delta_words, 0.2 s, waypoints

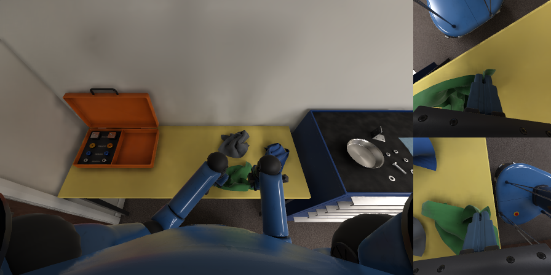R 217 778 240, 0 100 0, 0 0 -100, 2. L 40 785 254, 0 100 0, -75 0 66, 3. Base. Head 0 57. Camera 887, 0 84 54, 100 0 0

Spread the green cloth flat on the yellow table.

R left 8 up 12 tipaway 0 close 2 L left 16 up 14 near 3 ccw 8 open 1 B500500500
